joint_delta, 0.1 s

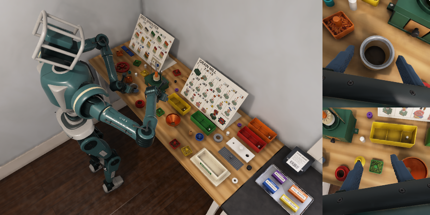R joints 67 72 -77 123 -119 56 34, 469 -256 190, 52 22 -83, 39 -92 0, 58. L joints 83 4 -131 105 -147 84 139, 432 49 42, 68 18 -71, 26 -97 0, 88. Torso joints 493. Base. Camera -151 -1021 1371, 38 47 -79, 78 -63 0

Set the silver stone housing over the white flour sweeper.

R499500500499499499500500 L491502494475491479492500
